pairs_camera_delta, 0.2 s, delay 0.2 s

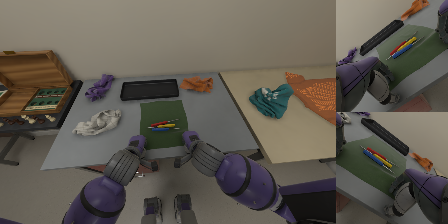R 87 163 528, 0 60 80, -8 -80 60, 33, tips 15 23 124, 22 71 125, 4 71 125, -13 72 122. L -112 179 517, 1 59 80, 8 80 -59, 34, tips 15 -22 125, 21 -71 125, 4 -71 125, -13 -72 122. Base. Head -5 55. Camera 1341, 0 -58 -82

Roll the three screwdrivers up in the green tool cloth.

R: position x=+0 y=+2 z=-2 rotation rx=-0.6 ry=+0.1 rz=-0.1 grip=-1 thumb thumb_x=+0 thumb_y=+0 thumb_z=+0 index index_x=+0 index_y=-1 index_z=+0 middle middle_x=+0 middle_y=+1 middle_z=+1 ring ring_x=+0 ring_y=+0 ring_z=-1 | L: position x=+0 y=+0 z=-2 rotation rx=-0.3 ry=-0.1 rz=+0.0 grip=-1 thumb thumb_x=-1 thumb_y=+0 thumb_z=+0 index index_x=+0 index_y=+1 index_z=+0 middle middle_x=+0 middle_y=-1 middle_z=+0 ring ring_x=+0 ring_y=+0 ring_z=+0
